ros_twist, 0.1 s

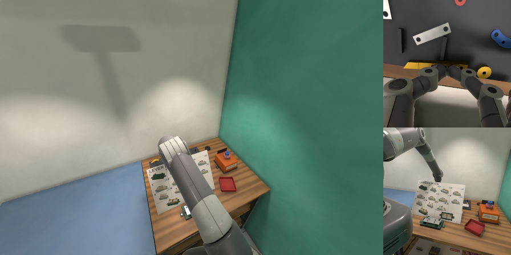R 694 221 46, 0 0 -100, 40 -92 0, 1, tips 0 -14 176, 30 117 163, 0 11 178, -30 116 164. Base. Camera 28 144 909, 82 -13 -56, -15 -99 0

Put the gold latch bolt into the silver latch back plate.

twist: {linear: {x: 0.001, y: 0.000, z: 0.088}, angular: {x: 0.00, y: 0.00, z: 0.00}}
gripper: {position: 0.000}
thumb: {thumb_x: 0.000, thumb_y: 0.000, thumb_z: 0.000}
index: {index_x: 0.000, index_y: -0.021, index_z: 0.010}
middle: {middle_x: 0.000, middle_y: 0.000, middle_z: 0.000}
ring: {ring_x: 0.000, ring_y: -0.022, ring_z: 0.011}
cmd_vel: {linear: {x: 0.000, y: 0.000}, angular: {z: 0.00}}
